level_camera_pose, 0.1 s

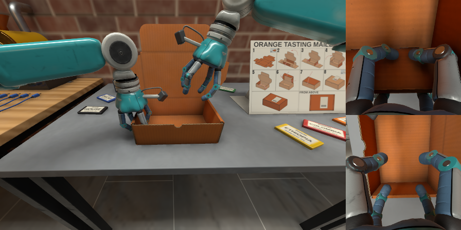R 63 122 326, -34 94 0, 66 24 71, 64, tips 0 -39 123, 38 0 123, 0 39 123, -39 0 123. L -112 234 290, 2 100 0, 70 -1 -71, 13, tips 0 19 118, 18 0 118, 0 -8 117, -7 0 116. Base. Head 0 33. Camera 1045, 0 54 84, 100 0 0
R516531331466594500566524571064t500500500i500500500m500500500r500500500 L472559322502600500570499429013t500500500i500500500m500500500r500500500 B500500500 E500500

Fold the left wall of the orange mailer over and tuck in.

R516531332466594500567524571064 L472559323503600500571498429000t500492496i483500490m500517487r516500488 E499500
